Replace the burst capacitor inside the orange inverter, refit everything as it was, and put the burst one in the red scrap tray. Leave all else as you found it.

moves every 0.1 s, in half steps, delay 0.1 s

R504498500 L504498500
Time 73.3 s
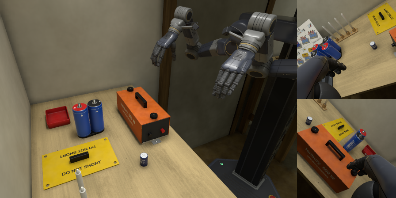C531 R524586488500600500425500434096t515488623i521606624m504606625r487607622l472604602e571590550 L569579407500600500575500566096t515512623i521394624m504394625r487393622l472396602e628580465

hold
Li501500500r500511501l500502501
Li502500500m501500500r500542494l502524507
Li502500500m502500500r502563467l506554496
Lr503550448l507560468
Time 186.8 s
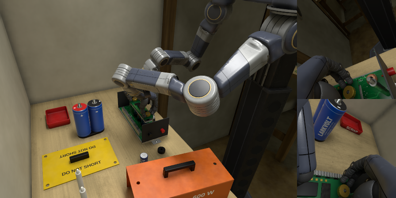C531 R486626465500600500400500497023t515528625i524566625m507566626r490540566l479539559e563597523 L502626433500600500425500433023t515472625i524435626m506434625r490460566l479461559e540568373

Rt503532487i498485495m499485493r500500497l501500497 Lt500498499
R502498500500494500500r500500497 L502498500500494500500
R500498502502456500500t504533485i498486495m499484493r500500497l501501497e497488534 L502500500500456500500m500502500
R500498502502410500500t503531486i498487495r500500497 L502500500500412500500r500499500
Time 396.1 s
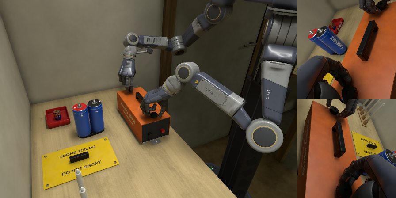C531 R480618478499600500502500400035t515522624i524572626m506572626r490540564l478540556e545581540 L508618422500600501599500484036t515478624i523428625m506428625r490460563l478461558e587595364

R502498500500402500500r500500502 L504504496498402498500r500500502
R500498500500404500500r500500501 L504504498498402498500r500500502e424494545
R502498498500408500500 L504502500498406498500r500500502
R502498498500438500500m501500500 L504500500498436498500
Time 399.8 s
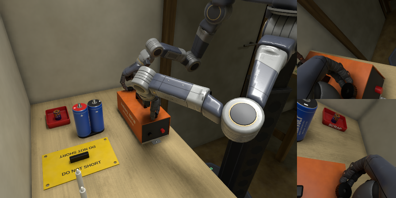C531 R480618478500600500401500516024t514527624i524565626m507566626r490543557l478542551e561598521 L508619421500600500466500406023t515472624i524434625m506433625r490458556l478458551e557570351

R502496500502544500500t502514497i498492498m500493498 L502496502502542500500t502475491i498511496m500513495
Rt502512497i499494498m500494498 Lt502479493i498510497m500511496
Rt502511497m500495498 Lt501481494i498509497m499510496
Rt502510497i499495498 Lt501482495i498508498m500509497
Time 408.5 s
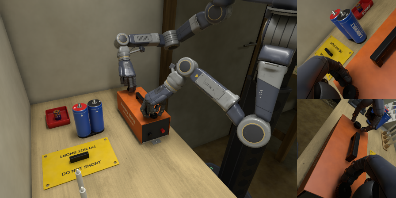C531 R480618478500600500541500409035t515522624i523572625m507572626r490540564l478539559e534573538 L508618421500600501597500524036t515479624i523428625m506428626r490460566l479461559e586599373

R502500498500410500500r500500502e432448442 L504502498498408498500
R502498498500440500500 L504500502498440500500
L504498502498478500500
hold
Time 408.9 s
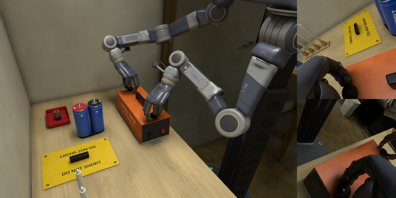C531 R479618478500600500582500442035t515522624i523572625m507572626r490540566l479539560e521563528 L508618421500600500571500570036t515479624i523428625m506428626r490460566l479461559e572597382

hold
hold
hold
Rt500505500i500495500m500494500 Lt500495500i500505500m500506500
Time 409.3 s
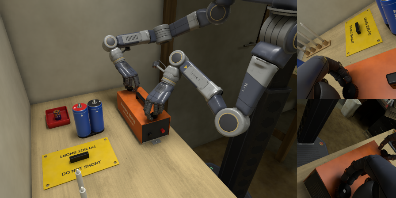C531 R480618478500600500582500442035t515522624i523572625m507572626r490540566l479539560e521563528 L509618421500600500571500570036t515479624i523428625m506428626r490460566l479461559e571597382

hold
Rt500505500i500495500m500494500 Lt500495500i500505500m500506500
Rt501507498i500497499m500497498 Lt501494498i500503499m500504498
Rt503527490i499487496m499488494r500501498l500500498 Lt503473491i499513496m500513494r500500498l500499498
Rt505543479i497479492m499480490r500500497 Lt505458480i497521492m499521489r500500497l501500497
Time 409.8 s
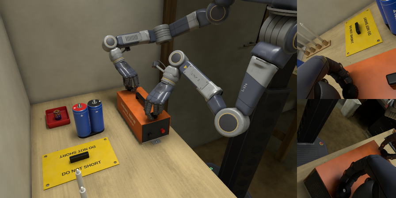C531 R479618478500600500581500442027t515525625i524568626m507567626r490540566l479539560e521563528 L508618421500600500571500570027t515475624i524433625m506433626r490460566l479461559e571597382

R504498500500518500500t506543479i497479492m499480490r500500497l501500497 L502500498500518500500t505457478i497522491m499522489r500500497l501499497
R504498498502556500500i497477492m499478490r500500497 L502500498500556500500t505458479i497522492r500500497l501499497e547508470
R504498498502586500500t507540481i498479492m498480491r500500497l501501497 L502500498502586500500t505460481i498521493m500520491r500500497
R504498500500596502500t506535485i498482494m498483493r500500497 L502500498502596500500t504465485i498517495m500517493r500500497l500500498e577508461
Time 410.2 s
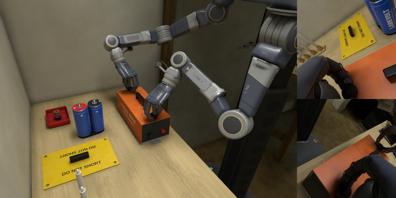C531 R479619478500600501562500422023t514528624i524566625m508566624r490540562l479539557e528568535 L508619421501600500588499548022t515472624i524434625m505435624r490460562l479460555e581599377

R504498500498598502500t505530489i497486496m499486495r500500497l500500498 L500500498500598502500t502471489i497514496m501514495r500500497l500500498
R502500498498600500500t505524492i497489497m500489496r500501497l500500498e583552535 L500500500500600502500t501478493i497511497m501510496l500500498e524478428
R502500498500604500500t504519494i498491497m500491497l500500498 L502500500500604500500t500484496i498508498m501508498r500499497l500499498
R502500498500606500500t504514496i499493498m500493498r500501498l500501498 L502502500500606500500t500490498i499504499m500505499l500499498
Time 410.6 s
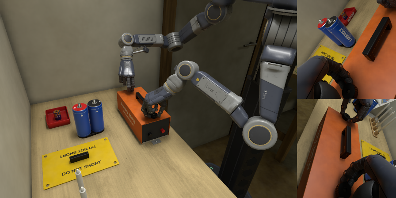C531 R479619478500600501492501400024t514528624i523567625m506566625r490541559l479540553e546580542 L508618421500600499597500474024t515473624i523434625m506435625r490460559l479460553e587594362

R502500498500606502500r500501498l500501498 L502502500502606500500t500492498m500504499
R504500498500608502500t503517495i499492498 L504502498502606498500t500493498i500503499r500499499l500499499
R504500498500610502500t503524492i498488497m499489496r500501499l500501499 L504502498500608498500t501490498i500505499m500505498r500498499l500499500
R502498498500612502500t504531488i498484495m499485494r499502499 L502502500500612500500t501484496i499509498m500509497r500499500
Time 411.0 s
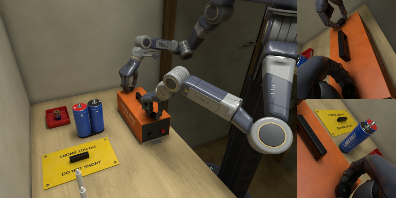C531 R480619478500600501422501437024t515527624i524567625m506566625r490542556l478541551e561592535 L508619421500600499549499413025t515473624i524433625m506434626r490458557l478459551e574579347

R502498498500614500500t504533487i498483495e506532433 L502502500502616498500t502474491i498514496m500514494
R502498498500616500500m500485494 L504502500502618498500t503471489i498515495m500515494
R502500498502618502500e445500447 L504502500500618500500t502472490r499499499
R502498498502608502500t505529490i498486496m500487495 L504500500500606500500t502474490m500514494
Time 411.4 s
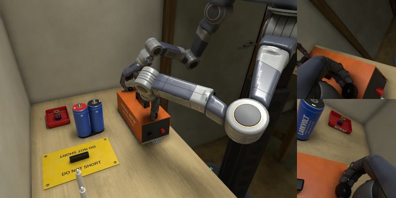C531 R480619478501600499402501518023t514528624i524566625m506566625r490543556l478542551e557596522 L508619421500600500465500406023t515472624i524434625m506434625r490458557l478458551e553568352

R502498498502564502500t505525492i498488497m499489496 L504500500500564498500t502475491i498513496
Rt505521494i498490497m499491497 Lt502478493i498511497m499511496
Rt504517496i498493498m500493498 L504500500498504500500t502481494i498510497m499510496
R502498500t503513497i498494498m500494498 L504500500t502483495i498509498m500509497
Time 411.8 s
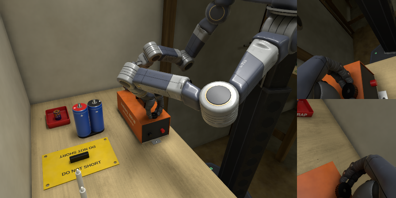C531 R480619478500600500416500555024t515527624i524566625m506566625r490543556l478542551e552595518 L508619421500600501432501427023t514472624i524434625m506434625r489457556l478458551e547565357

Rt502508498i499496499m500496499 Lt501488497i499506498m500506498
R500498500500496500500t500503500i500498500m500499500 L504500500500496500500t500496499i500502499m500502499
R502498500500482500500t500499500i501500500m500501500 L504500498500482500500t500501500i500499500m500499500
R502500500500442500500t500499500i501502500m500502500e539508529 L504500498500442500500t500502500i500498500m500498500
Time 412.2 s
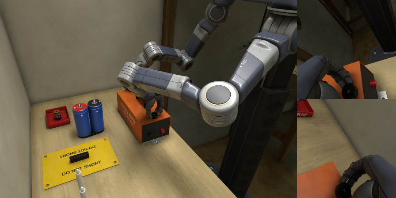C531 R479619478500600500414500552026t515525625i524567626m506566626r490543556l478542551e553595519 L508619421500600500434500425025t514474624i525434625m506434625r489457556l478458551e548566356

R502500500500404500500t500498500i500503500m500504500 L502502498498404500500t501503500i500496500m500497500
R504498500500388500500t500496500i500505500m500504500e549498552 L502500500500388500500t501504500i500496500m500496500r500500501e596544455
R504498500500386500500r500499502l500500503 L502498502500386502500i500496500r500500503l500500503
R502500502500388500500i500502500r500498506l501498505 L502498502500390500500i499498500r500502506l501502505
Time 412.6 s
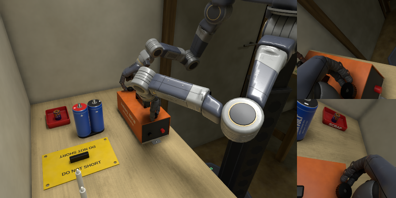C531 R480619478501600500400501495032t515523625i524570626m506570626r490543556l478542551e562596526 L508619420501600500488500401032t514477624i525430625m506430626r490457556l478458551e562573349

R500500502500392500500t500500499r500499504l501497505 L502498502500394500500r500501503l501503504
R500500504498394500500t500501500r500498506l501498504 L500498502500394500500r500502504l501502504
R500498504498396498500r500499505l500499504 L500498502500394500500r500502504l501501503
R500498502498394498500r500498503l500500502 L502500500500394500500l500500502
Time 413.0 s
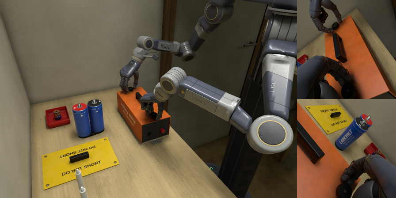C531 R480619478500600501444501417035t515522624i524572626m506571626r490541563l479539557e553584542 L508619421501600500572500430036t514478624i524428625m506428626r490459562l479461557e583587353

R502498500498390500500r500500502l500500502 L502500498498392500500r500500502l500500502
R500496498498394500500 L502500498498394500500r500499502
R500496498500400500500l501500501e411442470 L502502498498398498500e480532584
R502498500500402500500 L504504498498402498500
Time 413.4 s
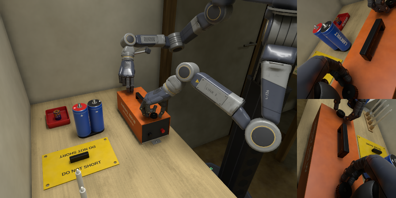C531 R480619478500600501512501401035t515522625i524572626m506571626r490540565l478539559e539575541 L508618421500600501600500493036t514479624i524428625m506428626r490460565l478461559e587597368

R502500500500404500500 L504504498496404498500e426496547
R502498498500408500500 L504502498498406498500
R502496498500438500500 L504498500498436500500
R502498498500476500500 L504500502498474498500
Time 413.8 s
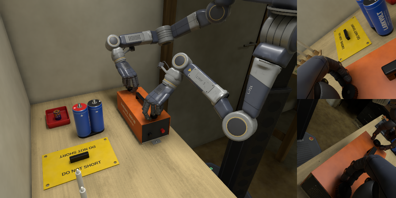C531 R479619478500600500575500434035t515522625i524572626m506571626r490540566l479539560e522564530 L508619421500600501579500562036t514479624i524428625m506428626r490459566l478461560e575597380

hold
hold
hold
R502498500500500500500
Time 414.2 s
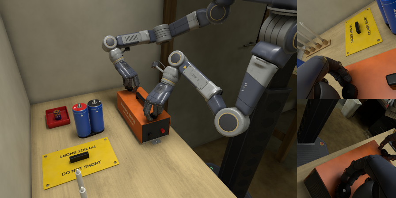C531 R479619478500600500582500442035t515522625i524572626m506571626r490540566l479539560e520563528 L508619421500600500571500571036t514479624i524428625m506428626r490459566l478461560e571597382

Rt500506500i500494500m500494500 Lt501496500i500504500m500506499
hold
Rt500506500i500494500 Lt500496500i500504500m500505500
Rt501509498i499496499m500496498l500500499 Lt500501500i500504500m500503500
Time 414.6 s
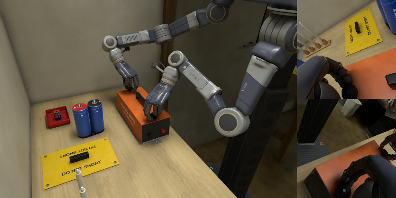C531 R479618478500600500582500442027t515525625i524568626m506567626r490540566l479539560e520563528 L508619421501600500571500570029t515476624i524431625m506433625r490459566l478461560e571597382

Rt502521493i498491497m500491496r500500497l500500497 Lt500496500i500501500m500502500
Rt503526491i498489496m500489495l501500497 Lt502479494i499508498m500509496r500500497l501500498
Rt503523493m500490496r500500497 Lt503470490i498513496m500514494
Rt503526491i498486496m500487495r500500497l501501497 Lt503468487i498514495m499515493r500500497l501500497
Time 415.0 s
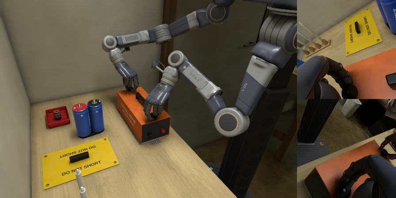C531 R479619478500600500582500442024t515528624i524567625m506567625r490540563l479539557e520563528 L508619421501600500571500570025t515473624i524434625m506434625r490459565l479461558e571597382

R504498498500514500500t503527490 L502498498500514502500t503466486i498516495m499517493r500500497
R504500500500550502500t503526491r500500497l500500498e530520537 L502498498500552502500t503469487i498515495m500515493l501500497e544510472
R504500500500580502500t503525492i498488497r500501497l500500498 L502498496502582500500t503467486m500516493r500500497
R504498500500592500500t503523493m499488496l500500498 L502498498502592500500t503468486m500515493r500500497l500500498e575508463
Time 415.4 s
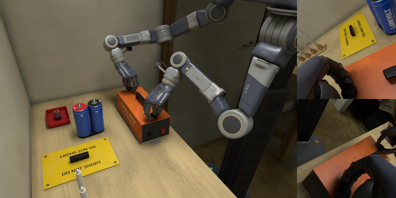C531 R479619478499600500565501424024t514528624i524567625m507566625r490540560l479540554e527567535 L508619421501600500587500550023t516472624i524435625m506435624r490460561l479461555e580599377

R504500500500594500500t504522493i499490497m499490496r500501498l500501498 L502498498500592502500t502469488m500514494l500500498e556496455
R504500500500596500500t504518495i499491498m499491497r500501498 L502498498500596502500t501474490i498512496m500512495r500499497l500499498
R504500500500602500500t503516495i499492498m500493497l500501499e585550526 L502498500500602502500t501478492i499510497m500510496l500499498
R502500498500606502500t503515496i499493498r500501499l500501499 L502498500500604500500t500481494i499508498m500509497r500499498
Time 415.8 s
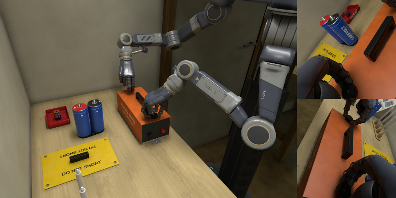C531 R480619478500600501498501400024t514527624i524567625m506566625r490542557l478541552e544578543 L508619421500600500598500480023t516473624i524434625m506435625r490459558l479460553e588595364

R504500498500606502500t503514496m500493498 L502500498502606500500t500483495i499507498m500508497r500499498l500499499
R504500498498606502500t503518495i499491498m500492497r499501499 L502500498502606498500
R502500498500608500500t503522493i499489497m500490496 L502500498502608500500t500482495i499508498r500499499l500499499
R502500498500610500500t504523493m500489496 L502500500502610500500t501476492i498512496m500513495r499499500
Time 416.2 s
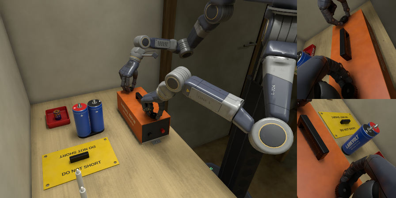C531 R480619478500600500426500432024t514527624i524567625m506566625r490542556l478541551e560590538 L508619421500600499554499416024t515472624i524433625m506434625r490458556l478459551e576580347

R502500498500612502500e514542430 L502498500500614500500t503468487i498516495m500517493
R502498498502616502500t504522493i498490497 L502498500500616498500t503467486i498516494
R502498498502618500500m499490497e452508438 L502498500500618498500t503466486i497518494m500519492
R502500498502616500500t504521494m499491497 L502498500502614500500i497518494r500499499
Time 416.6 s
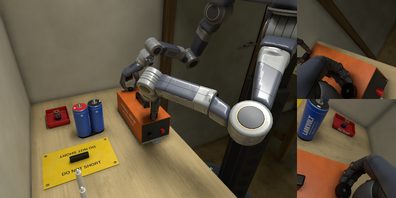C531 R480619478500600500400500500024t514527624i524566625m506566625r489543556l478541551e561596527 L508619421500600499482499402023t515472623i524434625m506434625r490458556l478459551e560571349

R502498498502578502500i498491498 L502498500502578500500t504469488i497516495m499518493
R502498500502532502500t504520494 L502498500500530500500t503472490i498513496m499515495
R502498500 Lt503477492i498511497m500512495
Rt504519494m501492497 Lt502481494i499509497m501510496
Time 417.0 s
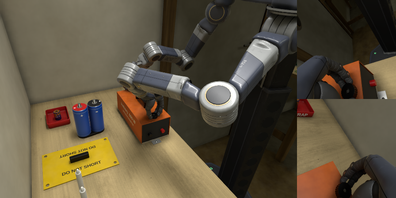C531 R480619478500600499417500555024t515527624i524567626m505566625r489543556l478541551e552595518 L508619421500600500431500427023t515472624i523434625m505434625r490457556l478459551e547565357

Rt503516496i499492498m501494498 L502498500500500500500t501485496i499507498m500508497
R502498500500496500500t501507499i500497499m500497499 L504498500500498500500t500493499i500503499m500504499
R502498498500490500500t500499500i500501500m499500500 L504498500500490500500t499500500i499500500m499500500
R502500498502454500500t500499500i500502500m499502500e524504526 L502500500500454500500t500501500i500498500m500498500
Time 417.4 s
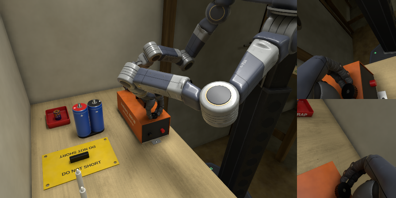C531 R480619478500600500415500552026t515526625i524567626m505566625r489543556l478541551e552595519 L508619421500600500434500425026t514474624i524434625m506434626r490457556l478459551e547565357

R502500500502412500500t500498500i500503500m500503500 L502500498500412500500t500502499i500497500m500497500e572534453
R504498502500390500500t500497500i500504500m500504500 L504498498500390502500t501503500i500496500m500496500
R504498500500384500500t499496500m500504500r500500503l500499501e532486561 L504498500500386502500t501505500i500495500m500496500r500502504l500501503
R502498500500388500500t500498500i500502500m501503500r500499504l501498505 L502498502500388500500t501503500r500501504
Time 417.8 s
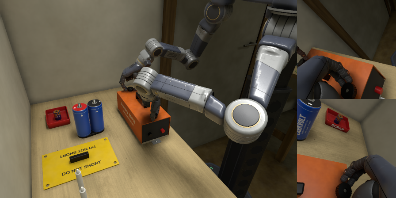C531 R480619477500600501402500479034t515522625i524571626m505571625r489542557l478541551e562595530 L509619420500600500503500400034t515477624i524429625m506429626r490458557l478459551e566574347

R500500504498392500500r500498507l500499504 L500500502500392498500i500499500r500502507l501502506
R500500504498394500500 L500500502500396498500i500501500m501500499r500500504l501501503
R500500502500396500500r500501503l500500502 L500498502500396500500t500499500r500499503
R500498502500394498500r500500502 L502498502500394502500m500501500r500500502l500500502
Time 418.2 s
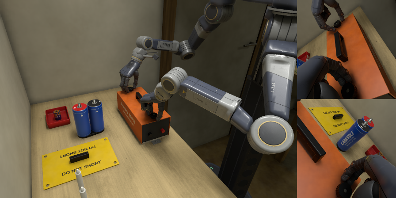C531 R480619478500600501439501421036t515521625i524572626m506572625r490541563l478540556e557587541 L508619421501600500567499426036t515479624i524428625m506428625r490459563l478461556e579582348

R502498500500392498500r500500502l501500502 L502500500498392500500r500500502l500500503
R502498500498394500500l501500502 L500500498498392498500l500500502
R500498500498400500500 L502502498498398498500r500501501l501500502
R500496498500404500500r500499501e416444459 L504504498498406500500r500501501e466520567
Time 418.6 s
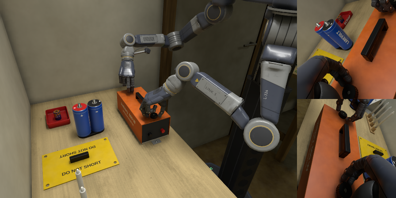C531 R480619478500600500515501401036t515521625i524572626m506572625r490541565l478540558e540575543 L508618421500600501600500498035t515478624i524428625m506428625r490459565l478461559e587596366

R502498498500406500500l500500501 L506504497498408498500
R502498498500408500500 L504502496498408498500
R502498498500424500500 L504500500498422500500r500500501e427484535
R502498500500458500500l501499501 L504500500498458500500
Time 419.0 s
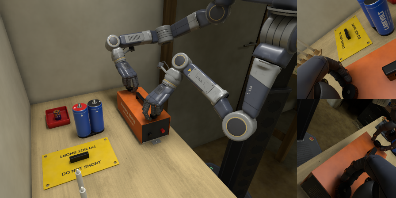C531 R479619478500600500575500434036t515521625i524572626m506572625r490540566l478540559e524565532 L508619421500600501579500562035t515478624i524428625m506428625r490459566l479461560e577598379

R504498500 L504500500
hold
L504498500500500500500
hold
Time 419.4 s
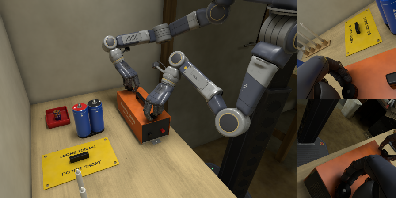C531 R480619478500600500582500443036t515521625i524572626m506572625r490540566l479539560e520562528 L508619421500600500571500570035t515478624i524428625m506428625r490459566l479461560e572597381

Rt500506500i500494500m500495500 Lt500496500i500504500m500505500
hold
Rt500506500i500494500m500495500 Lm500505500
Rt500510497i499496498m500496498r500500499l500500499 Lt500502500i500504500m500503500
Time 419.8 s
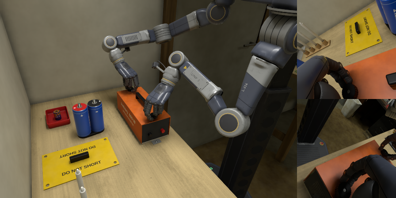C531 R479619478500600500582500442027t515525625i524567626m506567626r490540566l479539560e520562528 L508619421500600500571500570028t515476624i524432625m506433626r490459566l479461560e572597381

Rt502525491i498488496m500490495r500500497l500500498 Lt500495499i500502500m500503499
Rt504535485i498483494m499485493l501500497 Lt502474492i498511497m500512495r500500497l500500498
Rt505537484i498482494m499484493r500500497 Lt504464486i498516495m499517492
Rt505535485r500500497l501501497 Lt504462483i498518493m499519491r500500497l501500497
R504496498500516500500t505537483i497481493m500484493r500500497 L502498498500516500500t504465485i498517494m500517492r500500497
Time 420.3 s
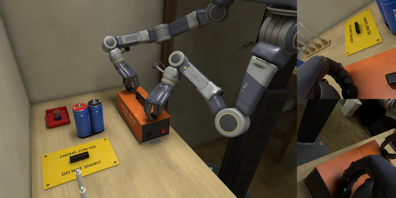C531 R479619478500600500582500442023t515528624i524567625m506566624r490540563l479539557e520562528 L508619421500600500571500570024t515473624i523434625m506435625r490459564l479461558e572597381

R504498500502554500500t505533486i497482494m500485494r500500497l500500498e530520537 L500498498500552500500t503469488i498515495m501516493r500500497l501499497
R504498500502584502500t504529489i498485495m500488495r500501497l500500498 L502500498500584500500t503468487r500500497e571512463
R504498500500596502500t504526491i498486496m500489496l500500498 L502498500500596500500t503470488i498512496m499514494r500500497l500500498
R504498500498598500500t504523492i498488497m500490497r500501497l500501498 L502498500500598500500t502475491i498510497m499511495l500500498e558496453
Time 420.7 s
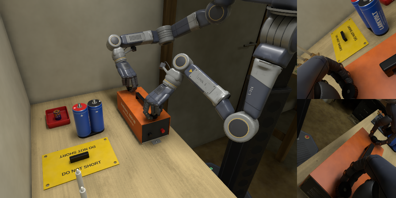C531 R479619478500600501556501417023t514528624i524567625m506566624r490540560l479539554e527566536 L508619421501600500591500541023t515473624i525435625m507435625r490460561l479460555e580598377

R504498500498600500500t504521493i498489497m499491497r500501498l500501498 L500498500502600502500t502480494i498508498m499509497r500499497l500500498
R504500498500602500500t504519494i498490497m499492497e585548528 L502500500502604502500t501484495i498506498m500507497l500499498e500458408
R504500498500606502500t504517495r500501499l500501499 L502500500500606500500t501486497i499505499m500506498l500499498
R502500498500606502500t503519494r500501499l500501499 L502500500500606500500t501486496r500499499
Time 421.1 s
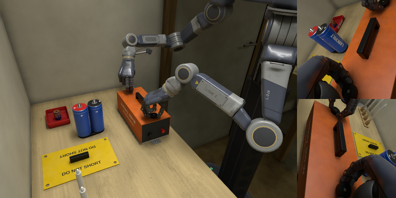C531 R480619478500600501474501403024t515528624i523567625m506567625r490541557l478541552e549580545 L508619421500600499590500457024t515473624i524434625m505434625r490459557l479459552e585590357

R502498498500606500500t504523493i499488497m500491497r500501499 L502500500502606500500t501480494i499509497m500510496l500499499
R502498498500608500500t504527490i499486496m500489496r500502499 L502500500502608498500t502473490i498513496m500514494r499499499
R502498498500612502500t504531488i498484495m500487495 L502500500502610498500t503468487i498516494m500517492r499499499
R502498498500616502500t504530488m500488495 L502500500502614500500t503466485i497517494m500517492
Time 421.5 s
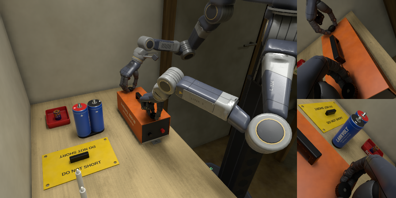C531 R480619478501600500412501452024t515528624i524567625m506566624r490543556l478542551e561592535 L508619421501600499531499405023t515472624i524434625m505435625r490458556l478458551e570576346

R502498498500618502500t504529489i498485495e481526427 L504500500502618500500m500518492
R502498498502618502500t505528490i498486496m500489496 L504498500502618500500t503467486m500517492
R500498500502610502500t505526490i498487496m500490496 L502498500500610500500t503470488i498516495m500516493
R500496498502568502500t505524491i498488496m499491496 L504498500500568500500t503473490i498514496m500514495
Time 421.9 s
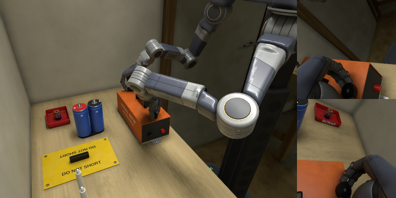C531 R480619478501600499407501537024t514527624i524566625m506566624r490543556l478542551e554595521 L508619421500600500447500415023t515472624i523434625m506434625r490457556l478458551e549566356

R502496498502524502500t504522493i498489497m499492497 L504498500t502477492i499511497m500512496
R502496500i498490497m500493497 Lt501480493i499510497m500510496
Rt505523492m500492497 L504498500500500500500t501483495i499509498m500509497
Rt504516496i499492498m500495499 Lt501485496i498508498m500508497
